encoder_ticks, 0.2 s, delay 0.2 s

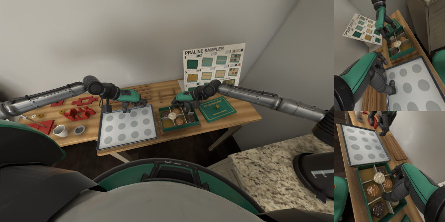R joints 67 39 -92 96 83 -39 -9, 426 -9 109, -12 7 -99, 44 90 1, 38, tips 15 11 124, 15 83 125, 6 43 74, -10 40 66, -21 39 59. L joints 23 75 -44 122 80 -45 -21, 370 207 147, 0 0 -100, -55 84 0, 35, tips 15 -12 111, 15 -81 112, 6 -44 74, -10 -40 66, -21 -39 60. Torso joints 423. Base. Head 8 56. Camera 73 10 611, 56 8 -83, 14 -99 0
2806,2495,1003,3145,2998,1604,1944,38,15,11,124,15,83,125,6,43,74,-10,40,66,-21,39,59,2309,2900,1547,3431,2955,1536,1810,35,15,-12,111,15,-81,112,6,-44,74,-10,-40,66,-21,-39,60,423,0,0,2048,2138,2681

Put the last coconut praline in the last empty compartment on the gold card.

2806,2496,1003,3146,2997,1604,1944,38,15,10,124,15,83,125,6,43,74,-10,40,66,-21,39,59,2310,2915,1554,3417,3018,1527,1738,35,15,-12,111,16,-82,111,6,-44,74,-10,-40,66,-21,-39,60,423,0,0,2048,2138,2681
